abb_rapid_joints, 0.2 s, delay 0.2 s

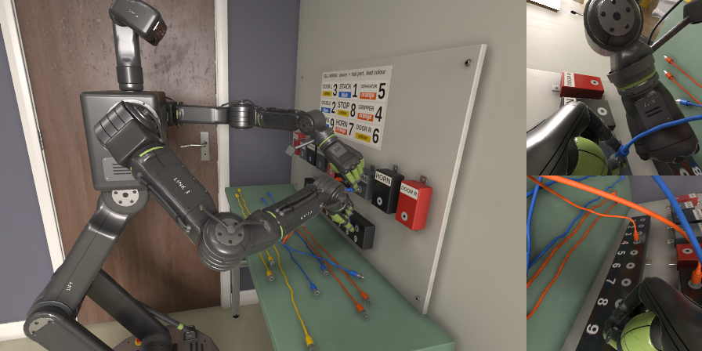R joints 42 38 -39 86 67 -49 -74, 621 -195 106, 66 -8 -75, 12 99 0, 0, tips 15 41 123, 17 53 126, 6 44 68, -10 41 60, -22 41 54. L joints 89 -8 -88 51 78 -45 -34, 620 -186 231, 54 5 -84, -7 100 1, 0, tips 14 -35 125, 16 -56 124, 7 -45 63, -11 -43 56, -22 -42 51. Torso joints 446. Base. Camera 176 -890 497, 23 93 -29, 97 -24 2
T_ROB_R: MoveAbsJ [41.7,37.6,-39.0,85.9,66.7,-49.2,-74.4], vmax, fine, tool0;
T_ROB_R: g_MoveTo 0.0;
T_ROB_R: Set_thumb [15.0,41.5,123.4];
T_ROB_R: Set_index [17.2,52.9,125.9];
T_ROB_R: Set_middle [6.5,43.8,68.4];
T_ROB_R: Set_ring [-10.3,40.8,60.1];
T_ROB_R: Set_little [-21.6,40.7,54.3];
T_ROB_L: MoveAbsJ [89.2,-8.5,-87.9,51.1,77.6,-44.6,-33.6], vmax, fine, tool0;
T_ROB_L: g_MoveTo 0.0;
T_ROB_L: Set_thumb [13.8,-35.3,124.5];
T_ROB_L: Set_index [16.2,-56.0,124.3];
T_ROB_L: Set_middle [7.0,-44.7,63.0];
T_ROB_L: Set_ring [-10.5,-43.4,55.8];
T_ROB_L: Set_little [-21.8,-41.9,50.8];
Set_torso [446.2];
Set_base [0.0,0.0,0.0];

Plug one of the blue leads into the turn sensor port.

T_ROB_R: MoveAbsJ [41.9,37.3,-39.2,85.3,66.8,-49.2,-74.7], vmax, fine, tool0;
T_ROB_R: Set_thumb [14.9,45.9,123.0];
T_ROB_R: Set_index [17.1,49.1,124.5];
T_ROB_R: Set_middle [6.5,43.8,68.5];
T_ROB_R: Set_ring [-10.5,41.0,60.0];
T_ROB_R: Set_little [-21.0,40.7,54.0];
T_ROB_L: MoveAbsJ [88.4,-10.4,-85.8,44.0,80.6,-44.6,-40.9], vmax, fine, tool0;
T_ROB_L: Set_thumb [15.8,-52.1,118.2];
T_ROB_L: Set_index [18.1,-43.0,119.5];
T_ROB_L: Set_middle [6.0,-44.6,64.0];
T_ROB_L: Set_ring [-10.5,-42.4,56.8];
T_ROB_L: Set_little [-21.8,-41.9,51.8];
Set_base [0.1,0.0,0.0];
